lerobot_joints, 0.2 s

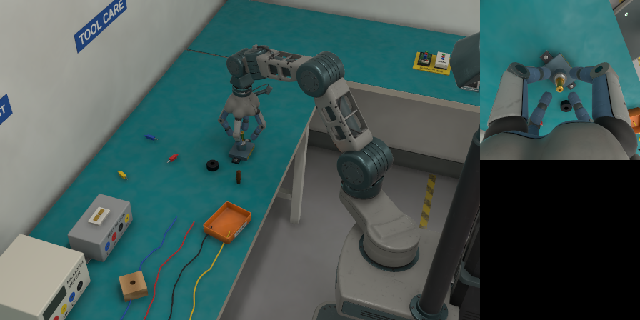R joints 48 -25 32 82 0 66 -119, 579 -305 78, 0 0 -100, -9 100 0, 54, tips 0 -36 157, 37 0 158, 0 37 157, -37 0 157. Torso joints 489. Camera 82 1128 1275, 25 -71 -65, -94 -33 0
{"j1.pos": 48.3, "j2.pos": -24.6, "j3.pos": 32.4, "j4.pos": 81.6, "j5.pos": 0.2, "j6.pos": 66.1, "j7.pos": -119.2, "grip.pos": 34, "thumb_x.pos": 0.0, "thumb_y.pos": -36.5, "thumb_z.pos": 157.3, "index_x.pos": 36.9, "index_y.pos": 0.0, "index_z.pos": 157.6, "middle_x.pos": 0.0, "middle_y.pos": 36.7, "middle_z.pos": 157.2, "ring_x.pos": -36.5, "ring_y.pos": 0.0, "ring_z.pos": 157.4, "t1.pos": 488.9}

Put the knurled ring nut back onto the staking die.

{"j1.pos": 48.0, "j2.pos": -24.2, "j3.pos": 31.3, "j4.pos": 80.3, "j5.pos": 0.3, "j6.pos": 68.5, "j7.pos": -119.3, "grip.pos": 34, "thumb_x.pos": 0.0, "thumb_y.pos": -36.5, "thumb_z.pos": 157.3, "index_x.pos": 37.7, "index_y.pos": 0.0, "index_z.pos": 157.7, "middle_x.pos": 0.0, "middle_y.pos": 37.0, "middle_z.pos": 157.2, "ring_x.pos": -36.8, "ring_y.pos": 0.0, "ring_z.pos": 157.4, "t1.pos": 488.9}
